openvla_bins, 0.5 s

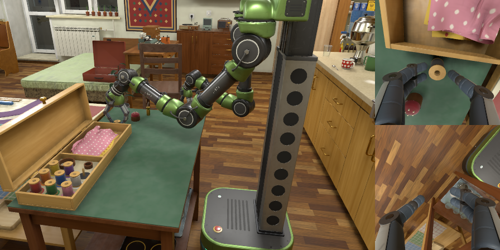R -7 -102 1808, -2 91 42, 56 36 -75, 50, tips 0 -34 146, 12 32 147, -12 33 147. L -346 -21 1391, -1 91 41, -100 -5 7, 40, tips 0 29 145, 12 -28 147, -12 -28 146. Base. Camera 1371, 1 -91 -42

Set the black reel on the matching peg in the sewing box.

128 128 128 128 128 128 101 128 128 128 128 128 128 128 128 128 128 128 128 128 128 128 62 128 125 128 128 132 128 128 131 128 128 128 128
